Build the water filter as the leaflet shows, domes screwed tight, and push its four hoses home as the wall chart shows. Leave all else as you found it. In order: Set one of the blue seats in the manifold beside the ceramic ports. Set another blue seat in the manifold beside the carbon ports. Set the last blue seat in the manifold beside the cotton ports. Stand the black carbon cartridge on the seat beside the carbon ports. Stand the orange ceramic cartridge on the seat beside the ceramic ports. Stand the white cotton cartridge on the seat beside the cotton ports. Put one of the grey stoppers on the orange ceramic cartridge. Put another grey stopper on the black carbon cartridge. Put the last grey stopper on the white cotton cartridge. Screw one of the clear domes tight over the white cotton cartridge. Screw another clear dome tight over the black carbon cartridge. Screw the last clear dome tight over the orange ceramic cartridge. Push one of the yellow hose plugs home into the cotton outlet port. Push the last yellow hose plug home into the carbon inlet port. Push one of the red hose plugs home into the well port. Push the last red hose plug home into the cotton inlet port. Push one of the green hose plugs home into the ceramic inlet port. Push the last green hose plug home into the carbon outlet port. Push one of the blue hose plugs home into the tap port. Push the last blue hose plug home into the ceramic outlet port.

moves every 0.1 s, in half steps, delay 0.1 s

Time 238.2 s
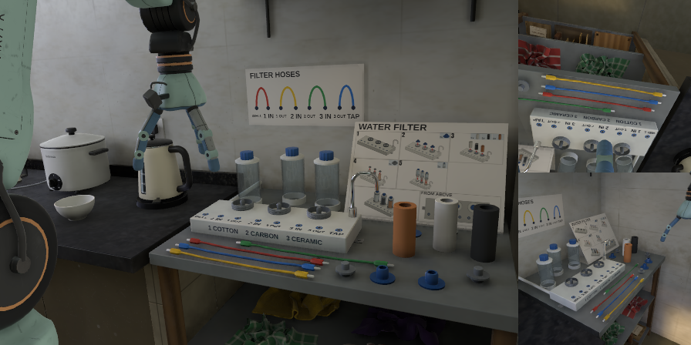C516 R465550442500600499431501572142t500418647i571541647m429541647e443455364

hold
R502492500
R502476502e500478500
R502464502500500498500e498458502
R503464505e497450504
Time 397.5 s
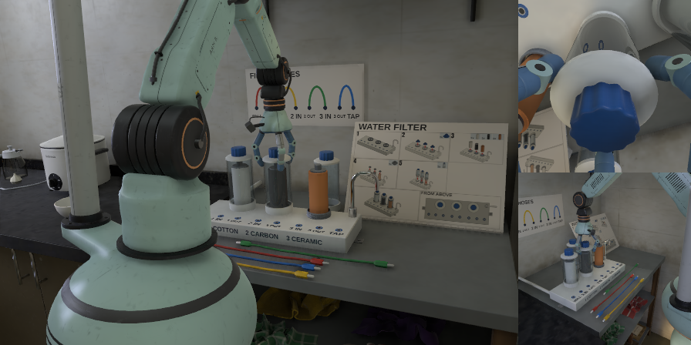C516 R509582550499600499492501600072t500455646i537523646m462522646e485470484

R494500499502608502500t500530491i466476484m536479484
R494498499502606500500
R494498499502606502500
R494500501502606502500
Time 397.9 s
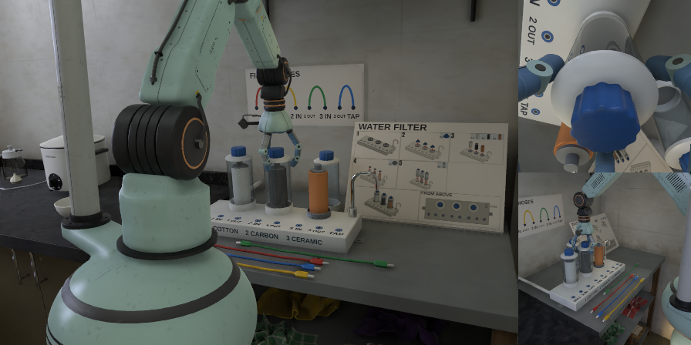C516 R509582550499600500566500575072t500456646i537524646m462522646e485470483

R494498501502606500500
R494498501502606500500i466475484
R496498501502606500500
R496498501502608500500
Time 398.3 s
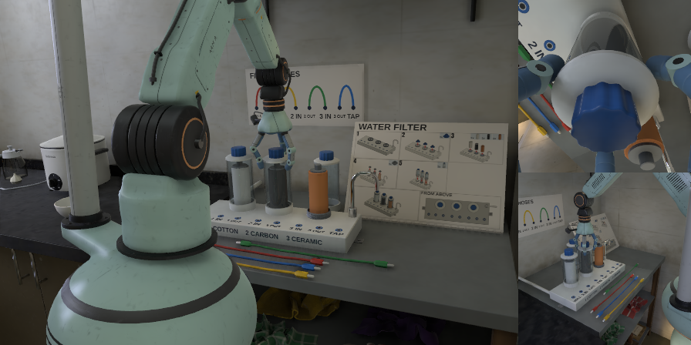C516 R509582550500600501600500495072t500456646i538523646m463522646e484469483

R495498503502604500500
R495498503502590500500
R495498503502574500500
R495498503502560500500
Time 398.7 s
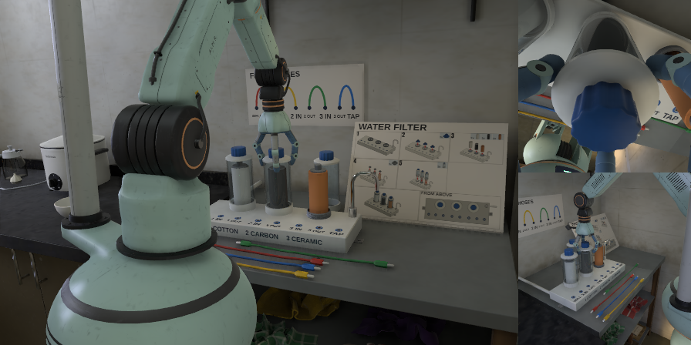C516 R509582550500600500575500434072t500456646i539523646m464523646e484469483

R497498504502550498500
R497498504502544498500m533476485
R497498504502544500500
R499498504500544500500
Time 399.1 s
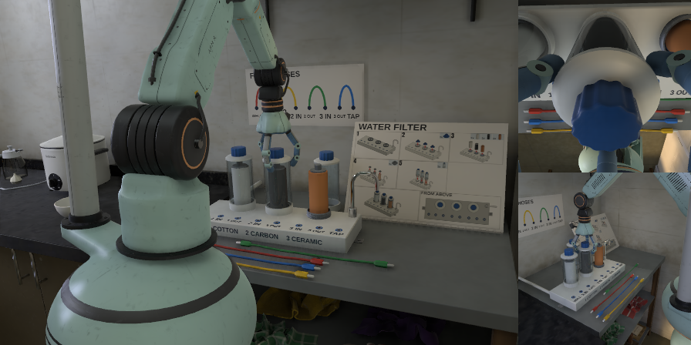C516 R509582550501600501548500412072t500456646i541521646m465524646e484469483

R499498504500542500500i462478484m531475485
R501498504502528498500i458482484m527472486
Ri454486484m522470486
Ri452489484m520468487
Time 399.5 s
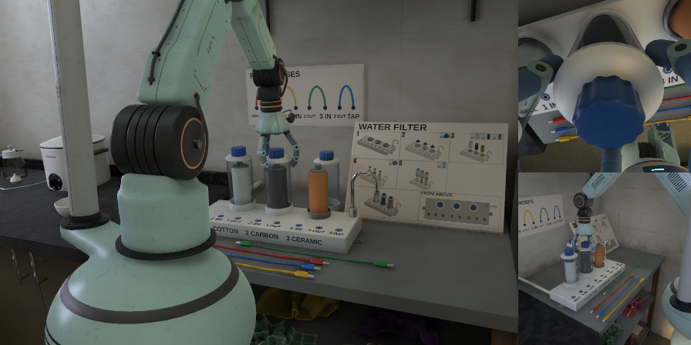C516 R508583550501600501533500406073t500456646i547516646m472527645e484469483

hold
R505498507500512500500i452490484m520466486
R505498505500520500500i451491484m520465486
R505498505502528500500
